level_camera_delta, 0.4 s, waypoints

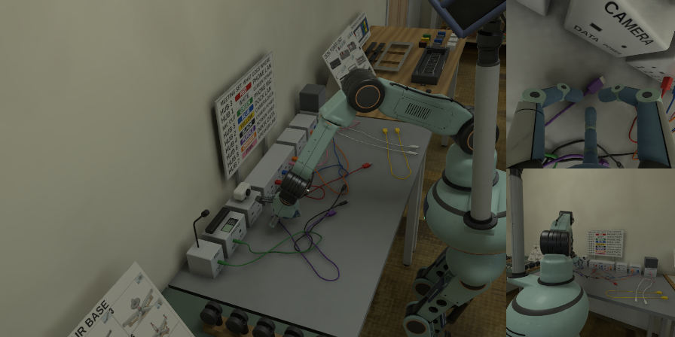R -14 1148 1418, -24 86 45, 56 -26 79, 25, tips 0 -21 133, 18 10 133, -18 10 132. Base. Camera 1977, -5 55 83, 100 9 0

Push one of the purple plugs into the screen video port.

R497508505501500500501t500500500i500501500m500500500 B500500500
